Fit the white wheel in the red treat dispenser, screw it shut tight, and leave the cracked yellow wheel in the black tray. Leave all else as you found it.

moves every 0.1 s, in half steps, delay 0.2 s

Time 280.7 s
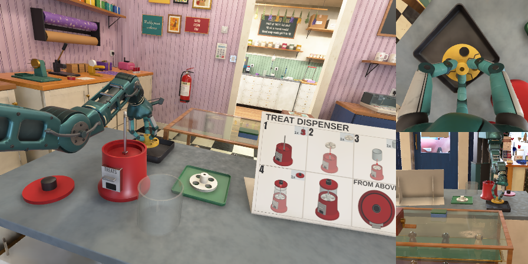C520 R458580447523596516510514401021t500481651i517510651m484509651e432544358

R498540501i486488491m514486490
R500530500i486487491m515485490
R499524498t500513494i487489493m514488492
Rt500506497i495495497m506494497
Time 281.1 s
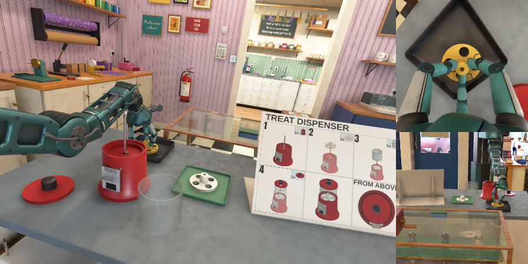C520 R458588447523596515510513401021t500481651i517510651m484509651e432546357

R500502500t500499500i501500500m499500500
hold
Rt500499500i501501500m498501500
Rt500498500i501501500m498501500
Rt500496500i504502500m496503500
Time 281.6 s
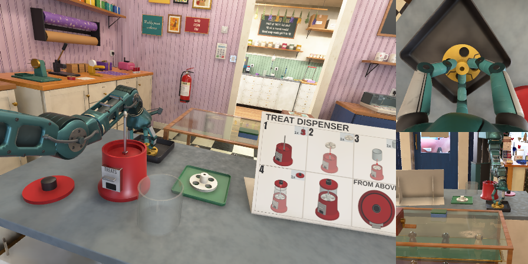C520 R458590446523596516510514401026t500479651i519511651m482510651e431547357

Rt500493500i505503500m494504500
Rt500494501i505503501m495503501
R500498500
R500480500m498501501
R500454500
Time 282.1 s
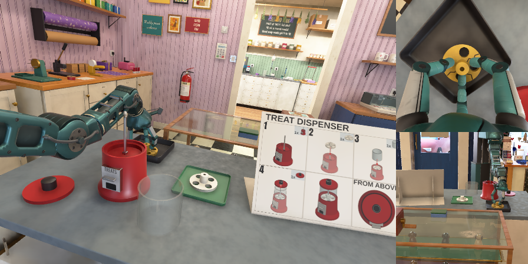C520 R458590446523596516510514401039t500472652i524514652m476514652e431547357

R507424492t500499500
R516406483499500503500
R530400470497500504500
R542404458496500506500
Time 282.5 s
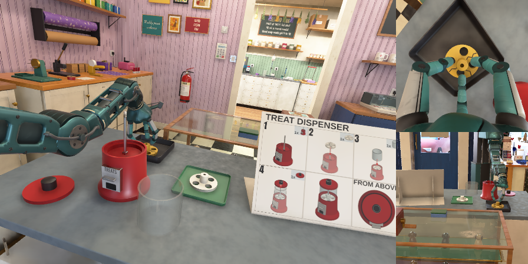C520 R458582446523596516510514401041t500471652i525514652m475514653e432545357

R549412450494502507500
R551412449494502507500
R551412449494500505500
R551412449494500507500
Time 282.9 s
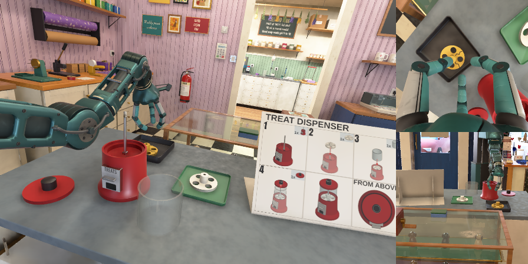C520 R467560437519597514509512401041t500471652i525514652m475514653e441538358

R557418447494502507500
R563428441493502508500
R573460439493500508500
R579494438494500510500
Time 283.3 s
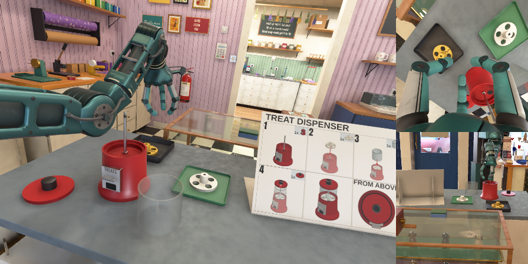C520 R478543426515598510508509401041t500471652i525514652m475514653e451529356

R577536443494502510500
R571564453495502509500
R563584461494500507500
R561588465494500507500
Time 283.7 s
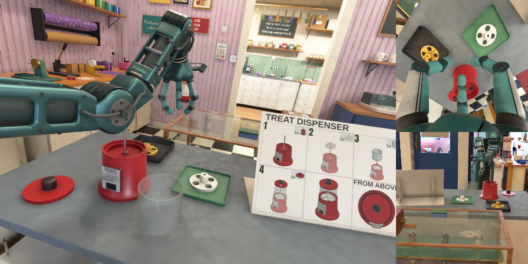C520 R491542415509599507507506400041t500471652i525514652m475514653e460528352

R559590465496500506500
R559590465496502506500
R557590466495502504500
R555588467495500504500
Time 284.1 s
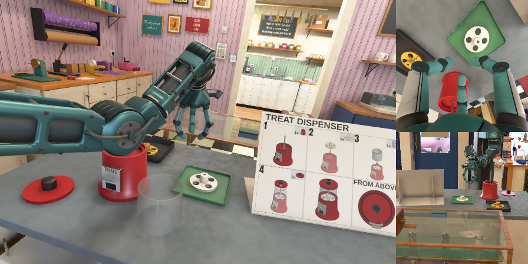C520 R505562407503600503507503400041t500471652i525514652m475514653e468537343

R542576476497500504500
R524558486
R509536496
R502520499
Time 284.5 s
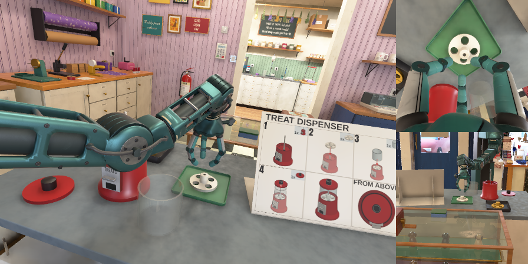C520 R515577401500600500506500400041t500471652i525514652m475514653e471538339

hold
hold
hold
R502514504
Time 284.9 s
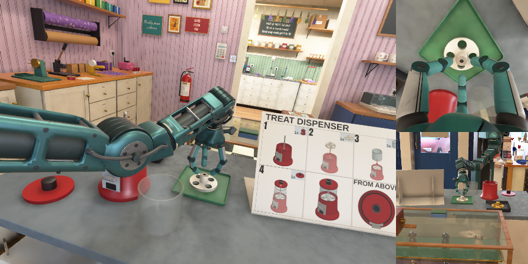C520 R516582401500600500506500400041t500471652i525514652m475514653e471540338

R503530507t500502500i498499500m503498500
R503534505t500508500i493496500m507496500
R502526504t500504500i498499499m502499499
R500514500t500508498i489494496m511494496
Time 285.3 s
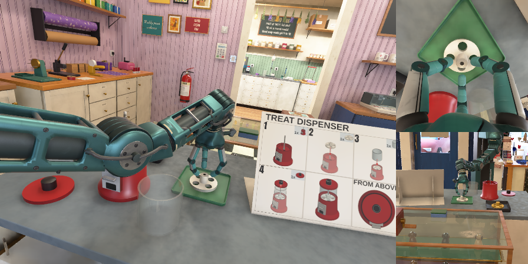C520 R516585401500600500506500400041t500471652i525514652m475514653e471540338

Rt500501500i498499500m502499500
Rt500503501i498499501m502499501
Rt500502499i498499499m503499499
Rt500515493i482489490m519489490
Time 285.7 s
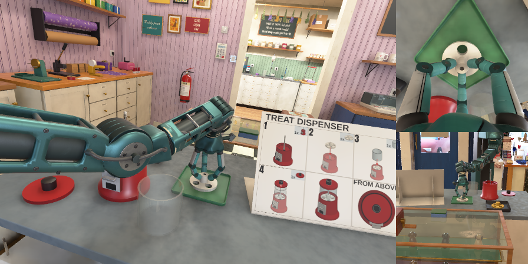C520 R516588402500600500506500400025t500478651i518510651m483510651e471540338

Rt500525486i470483479m530483479
R500496500t500527485i468482477m532482476
R500480500
R498460501t500526485i471483478m529483478
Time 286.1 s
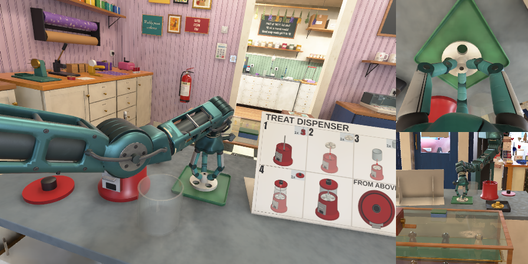C520 R516588402500600500506500400020t500480651i515509650m485509651e471540338

R486448504500498500500t500525486i472483479m528483479
R469450510500496500500i472484480
R442466518500490500500
R422484526500484500500m527484480
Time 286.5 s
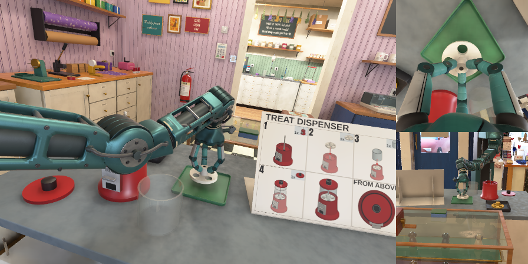C520 R515581402500600500507500400020t500480651i515509650m485509651e471539339

R410494529500482500500i473484481
R414498528498484501500
R431498522499488503500
R454498515501490502500
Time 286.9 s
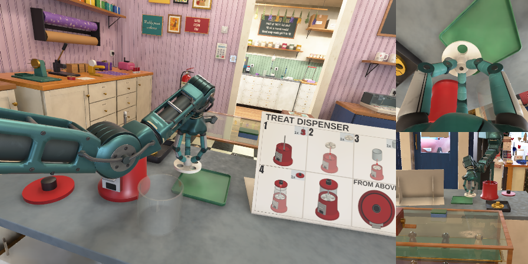C520 R497577408501600500518500402020t500480651i515509650m485509651e462545343

R477498508
R492500502
hold
Rt500524487i474483482m526484481
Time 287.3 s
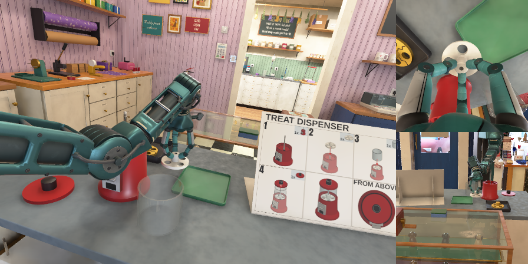C520 R491577410500600501523501403020t500480651i515509650m485509651e459547344

Ri474483482m526483481
R500494500i474483482m526483481
R500486500i474483481m526483481e501484502
R500474500i474483481m526483481e501472502
R500464500i474483481m526483481e500462500
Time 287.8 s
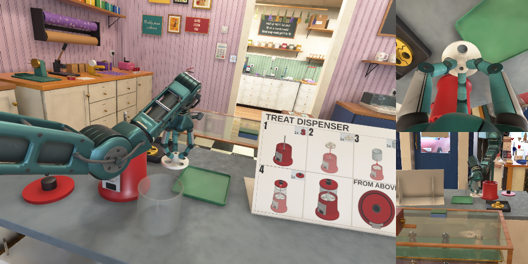C520 R491576410500600501523501403020t500480651i515509651m485509651e460546344

R499458498i475483482m526483481e500456500
R500448500i475483482m525483481e501450502
R500440500i475483482m525483481e502446504
R500446500i475483482m525483482e501448502
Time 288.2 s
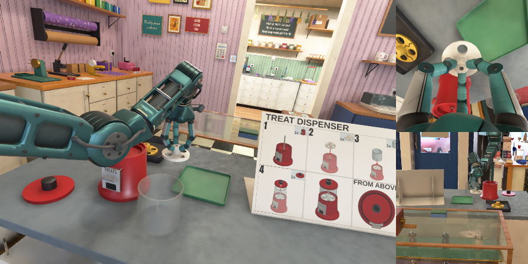C520 R491567410500600501523501403020t500480651i515509651m485509651e460537344

R500450500i475483482m525483482e501450502
R499454498i475483482m525483482e500454500
R500452500i475483482m525483481e500452500
R500450500i475483482m525483482e501452502
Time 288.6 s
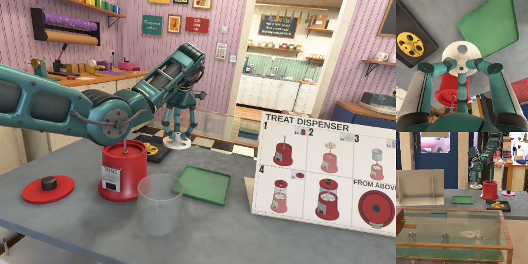C520 R491558410500600501523501403020t500480651i515509651m485509651e460530344

R500454500i475483482m525483482e501454502
R499458498i475483482m525483482e498456501
R500456500i475482482m525483482e498454501
R500452500i475482482m525483482e498452501
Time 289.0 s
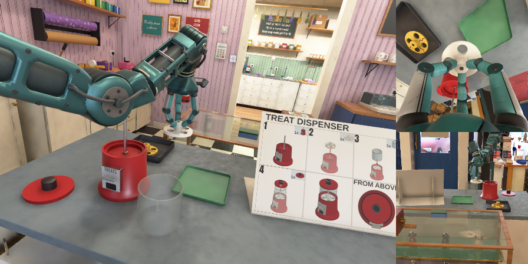C520 R491548410500600500523501403020t500480651i515509651m485509651e460520344

R498452501i475482482m525483482e498452501
R497452499i475482482m525483482e500452500
R500450500i475482482m525483482e501450502
R500452500i476482482m525483482e501452502
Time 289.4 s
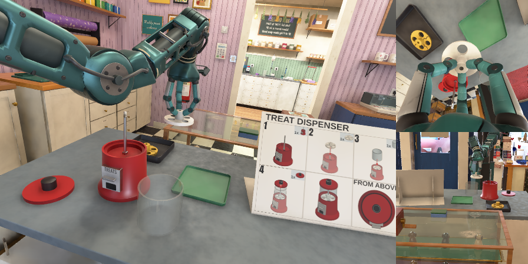C520 R491538410500600501523501403020t500480651i515509651m485509651e460508344

R500454500i476482482m525483482e501454502
R499458498i476482482m525482482e500456500
R499454498i476482482m525482482e500454500
R500452500i476482482m524482482e500452500
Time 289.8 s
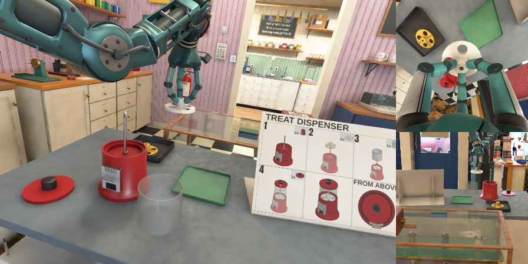C520 R491528410500600501523501403020t500480651i515509651m485509651e460499344

R500454500i476482482m524482482e501452502
R500462500i476482482m524482482e500456500
R500472500i476482482m524482482e497466499
R500484500i476482482m524482482
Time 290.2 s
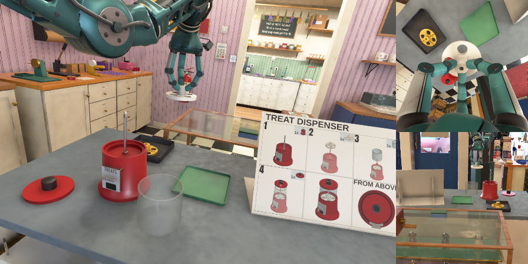C520 R491520410500600501523501403020t500480651i515509651m485509651e460491344

Ri476481482m524482482
Ri476481482m524482482
Ri476481482m524482482
Ri476481482m524482482
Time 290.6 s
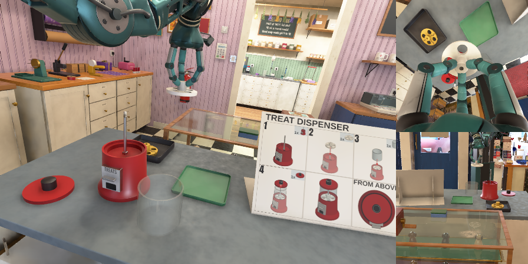C520 R491518410500600501523501403020t500480651i515509651m485509651e459487344

Ri476481482m524482482
Ri476481482m524482482 B498500498
Ri476481482m524482482 B488500489
R499498498i476481482m524482482 B472501473
R505496491i476481482m524482482 B457502458
Ri476481482m524482482 B448502449
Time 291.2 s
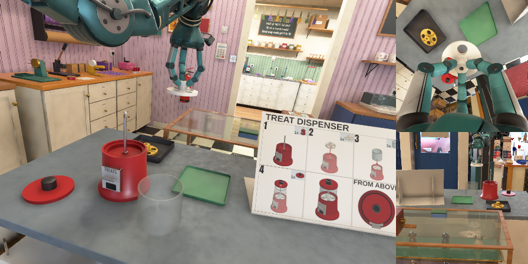C520 R492518409500600500522500402020t500480651i515509651m485509651e461487342

R508490480i477481482m524482482 B447502450
R500494491i477481482m524482482 B453502455
Ri477481482m524482482 B466501466
R490504516497500499500i477481482m524482482 B483500484
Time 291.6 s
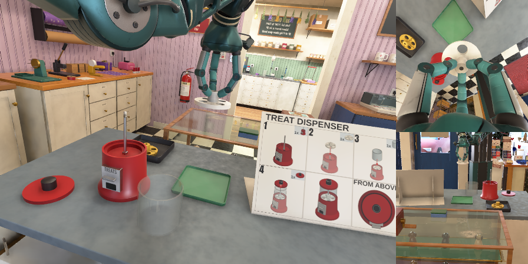C520 R519517373500600501507501400020t500480651i515509651m485509651e478487311

R490506520i477481482m524482482
Ri477481482m524482482
Rt500524486i477481482m524482482
R503498496i477481482m524482482
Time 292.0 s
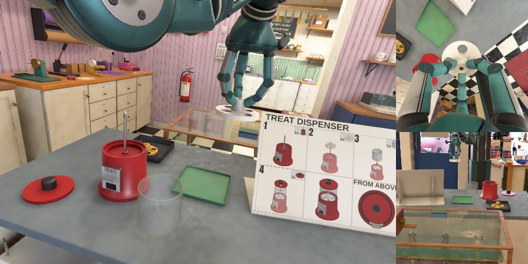C520 R524517363500600501503501400020t500480651i515509651m485509651e480487305

Ri477481482m524482482
Rt500525486i476481482m524481482
Ri476480481m524481481
Ri476480481m525481481
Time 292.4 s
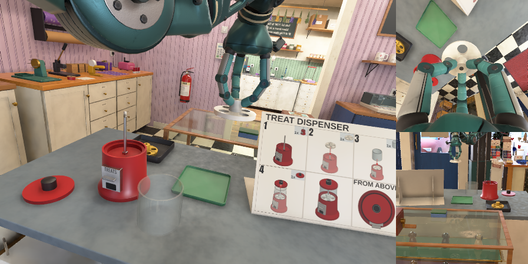C520 R524517364500600500503500400020t500480651i515509651m485509651e480487305

Ri476480481m524481481
Ri476480481m524481481
R491498500i476480481m524481481
R470500507i476480482m524481482
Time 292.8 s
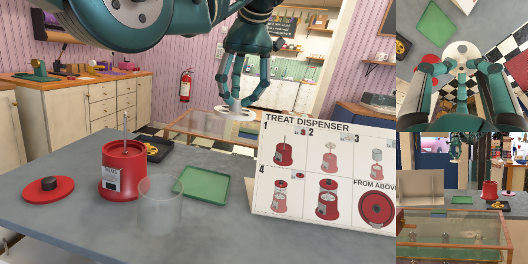C520 R524517364500600500503500400020t500480651i515509651m485509651e480487305

R441506521500498500500i476480482m524481482
R416510533500496500500i476480482m524481482
R401512538i476480482m524481482
R396512538500496500500i476480482m524481482
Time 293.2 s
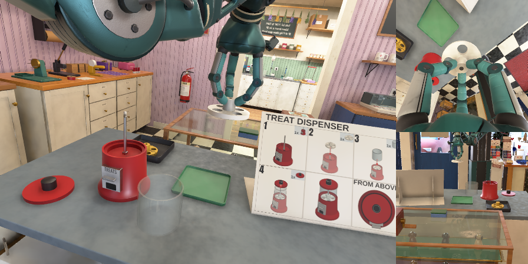C520 R516518366500600500504500400020t500480651i515509651m485509651e474492307

R397510535500496500500i476480482m524481482
R399510535500496500500i477480482m524481482
R398510537498496501500i477480482m523481482
R398512537i477480482m523481482
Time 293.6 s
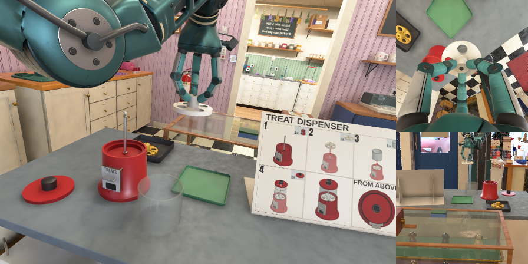C520 R495520374501600501506501400020t500480651i515509651m485509651e463499311

R397510540500496500500i477480482m523481482
R398512537501496502500i477480482m524481482
R400510536501496502500i477480482m523481482
R407510533500496500500i477480482m523481482
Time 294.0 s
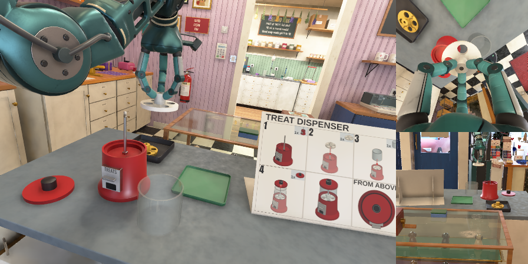C520 R477522381500600500508500400020t500480651i515509651m485509651e454502314

R426514526i477480482m523481482
R455524517i477480482m523481482
R479528508i477480482m523481482
R495520503i477480482m523481482
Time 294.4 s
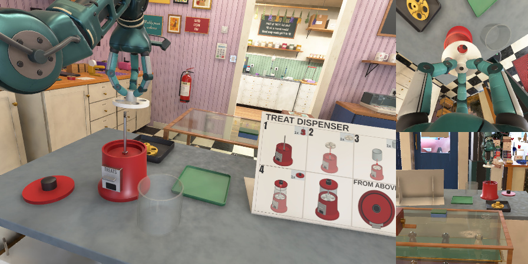C520 R458525388500600500511500401020t500480651i515509651m485509651e443503317

R500508500i477480482m523481482
Ri477480482m523481482
Ri477480482m523481482
Ri477480482m523481482
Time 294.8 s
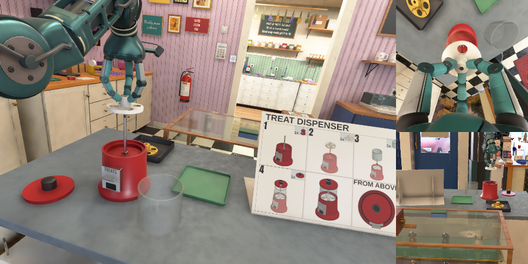C520 R456529389500600500511500401020t500480651i515509651m485509651e442505317

Ri477480482m523481482
R499500498i477480482m523481482
R498500496i477480482m523481482
R496502497i477480482m523481482
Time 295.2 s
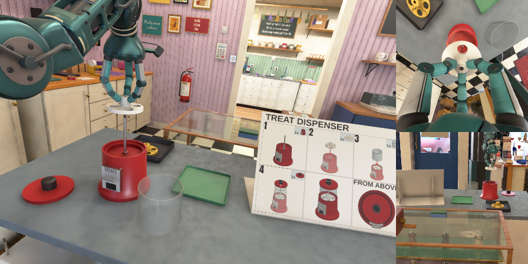C520 R456529389500600500511500401020t500480651i515509651m485509651e442505317

R496506497i477480482m523481482
R499510498i477480482m523481482
R500512500i477480482m523481482
R500512500i477480482m523481482
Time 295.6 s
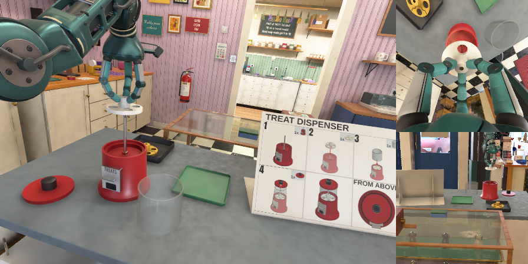C520 R455530388500600500511500401020t500480651i515509651m485509651e441506316

R500512500i477480482m523481482
R500510500i477479482m523481482
R500510500i477479482m523481482
R500510500i477479482m523481482
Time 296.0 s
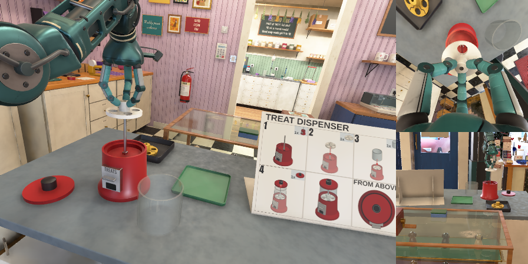C520 R455532388500600500511500401020t500480651i515509651m485509651e441506315

Ri477479482m523481482
Ri477479482m523481482
Ri477479482m522481482
Ri477479482m522481482
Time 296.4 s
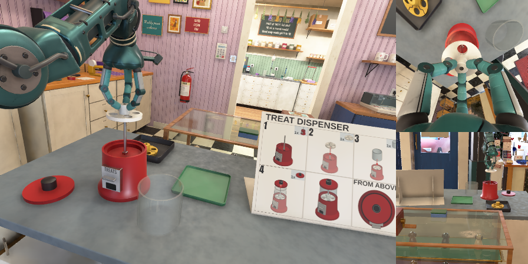C520 R455534388500600500511500401020t500480651i515509651m485509651e441507315

R499508498i477479482m522481483
R499528498i477479482m522481483
R500552500500502500500i477479482m522481483
R500574500500504500500i477479482m522481483
R500592500500504500500i477479482m523480482
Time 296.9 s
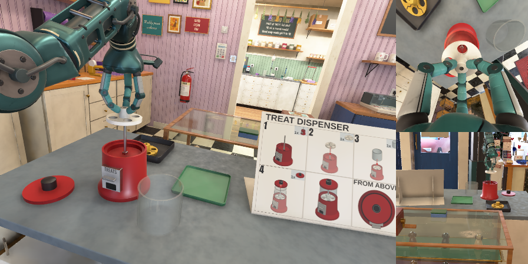C520 R455539388500600500511500401020t500480651i515509650m485509651e440509313

R500590500500504500500i477479482m523480482
R500576500500504500500i477479482m523480482
R500552500i477479482m523480482
R500532500502502499500i477479482m523480482
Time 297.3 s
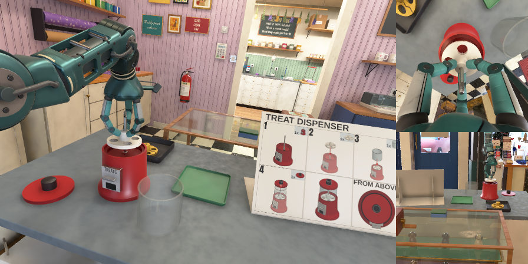C520 R455555388500600499508499400020t500480651i515509650m485509651e439513310

R500522500i477479482m522480482
R500516500i477479482m522480482
Ri477479482m522480482
Ri477479482m522480482
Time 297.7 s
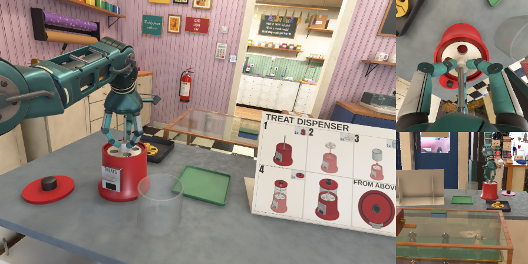C520 R455562388500600500507500400020t500481651i515509650m485509651e439514308

Ri477479482m522480482
Ri477479482m522480482
Rt500514493i486488491m513489491
Rt500501500i498499500m501499500
Rt500499500i501500500m499500500
Rt500499500i501501500m499501500
R498490501t500499499i501501499
R498464501t500498500i502501500m498501500
R501430502t500491500i509505500m491505500
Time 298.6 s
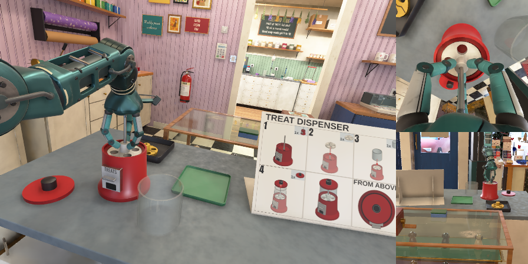C520 R455562388500600500507500400024t500478652i517510651m483510651e439514308

R500402500t500485501i514508501m486508501
R500390500t500482501i517510501m483510501
R500390500t500481501i517510501m482510501
R508412494t500482501i517510501m483510501
